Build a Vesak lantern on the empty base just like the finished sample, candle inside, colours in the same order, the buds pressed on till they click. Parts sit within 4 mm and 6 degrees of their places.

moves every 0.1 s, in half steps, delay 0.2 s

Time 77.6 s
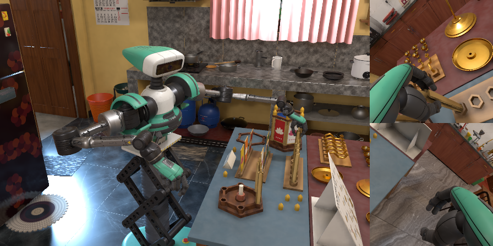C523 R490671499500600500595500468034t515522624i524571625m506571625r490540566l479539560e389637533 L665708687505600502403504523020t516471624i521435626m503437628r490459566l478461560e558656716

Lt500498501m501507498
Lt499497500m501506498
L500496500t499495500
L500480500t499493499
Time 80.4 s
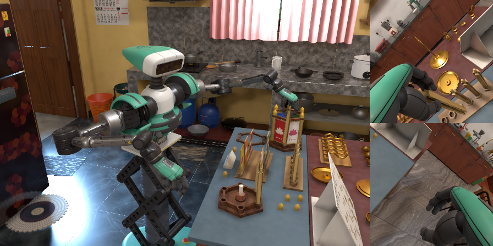C523 R490671499500600500595500468034t515522624i524571625m506571625r490540566l479539560e389637533 L634661650508600501412506548017t516470624i521435626m504439627r490459566l478461560e558645721

L429476419500516500500e519500468
L429476419500518500500
L427474418500518500500
L427474418500518500500
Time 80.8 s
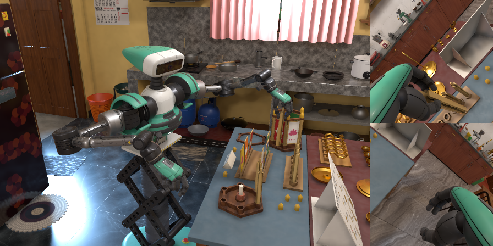C523 R490671499500600500595500468034t515522624i524571625m506571625r490540566l479539560e389637533 L619656632508600500419506558017t516470624i521435626m504439627r490459566l478461560e562646715

L429476419500516500500
L429474419500516498500
L429474419498516498500
L429476419500518500500
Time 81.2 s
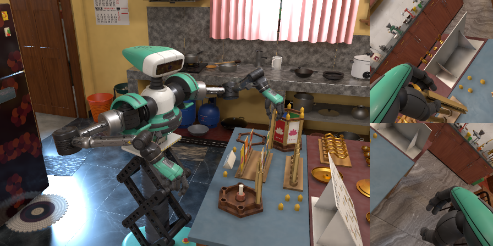C523 R490671499500600500595500468034t515522624i524571625m506571625r490540566l479539560e389637533 L604650614509600500426507567017t516470624i521435626m504439627r490459566l478461560e567647702

L429476419500518500500e515488427
L429474419500516500500e511482427
L429474419498516500500
L427476418498518498500
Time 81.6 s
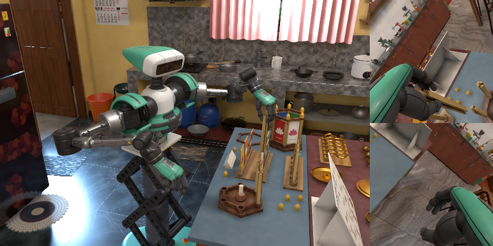C523 R490671499500600500595500468034t515522624i524571625m506572625r490540566l479539560e389637533 L590645596509600499435507576017t516470624i521435626m504439627r490459566l478461560e570645687

L427484418500518498500
L429494419500516498500
L433516421500516500500
L438542430498514500500
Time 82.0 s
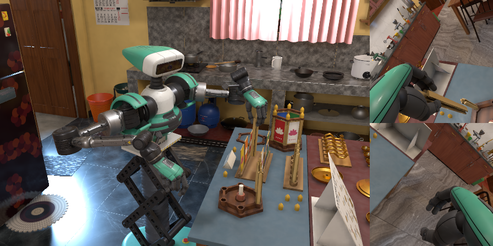C523 R490671499500600500595500468034t515522624i524571625m506571625r490540566l479539560e389637533 L575642578510599498446508583017t516470624i521435626m504439627r490459566l478461560e570642670

L451572446498512500500
L467592465500508500500
L483604481500504500500e494546511
L493608493e496546524
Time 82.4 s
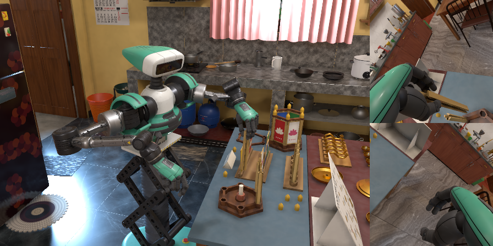C523 R490671499500600500595500468034t515522624i524571625m506571625r490540566l479539560e389637533 L565656566510599497453507588017t516469624i521435626m504439628r490459566l478461560e568648662

L500608498
L500604500
L500592500
L500580502
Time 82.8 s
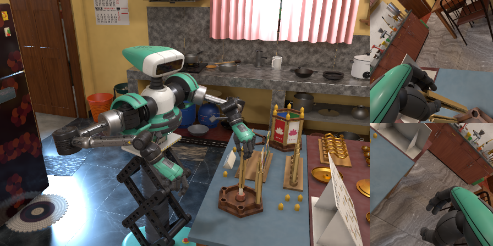C523 R490671499500600500595500468034t515522624i524571625m506572625r490540566l479539560e389637533 L564679565510599497454508588017t516469624i521435626m504439628r490459566l478461560e566658667

L500560502
L500544500
L500530500
L500520500
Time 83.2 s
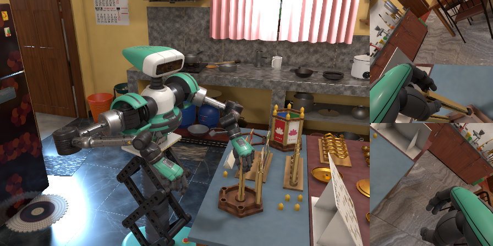C523 R490671499500600500595500468034t515522624i524571625m506571625r490540566l479539560e389637533 L564693565510599497454508588017t516469624i521435626m504439628r490459566l478461560e565665670

L500514500
L500514500
L500514500
L500512500
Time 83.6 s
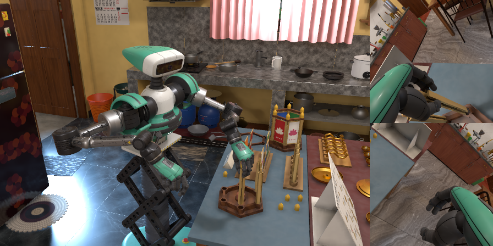C523 R490671499500600500595500468034t515522624i524571625m506571625r490540566l479539560e389637533 L564697565511599497454508588017t516469624i521435626m504439628r490459566l478461560e564666670

L500506502
hold
hold
L500500500
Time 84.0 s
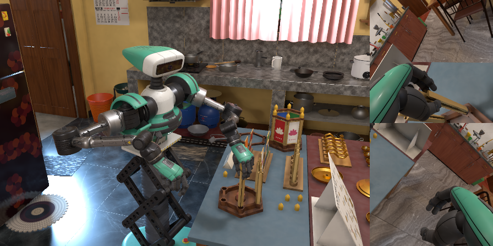C523 R490671499500600500595500468034t515522624i524571625m506571625r490540566l479539560e389637533 L564698565511599497453508588017t516469624i521435626m504439628r490459566l478461560e564667671

hold
L502502498
L502506498
L502508500
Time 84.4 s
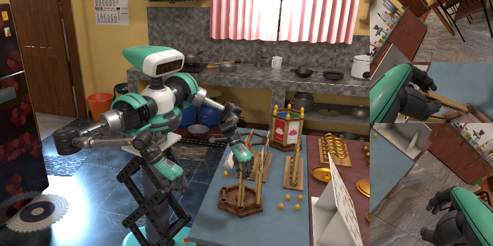C523 R490671499500600500595500468034t515522624i524571625m506571625r490540566l479539560e389637533 L564699565511599497453508588017t516469624i521435626m504439628r490459566l478461560e564667670

L502510500
L502512500
L500514500
L498516502500500498500e500500502
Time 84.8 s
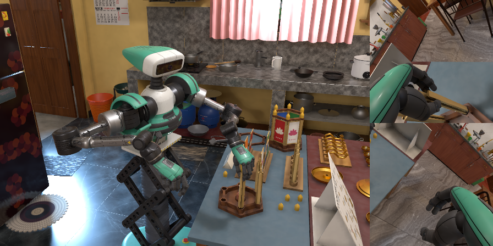C523 R490671499500600500595500468034t515522624i524571625m506571625r490540566l479539560e389637533 L565701565511599497454508588017t516469624i521435626m504439628r490459566l478461560e563668671

L498520502
L498522502498500498500
L498522502
L498514502
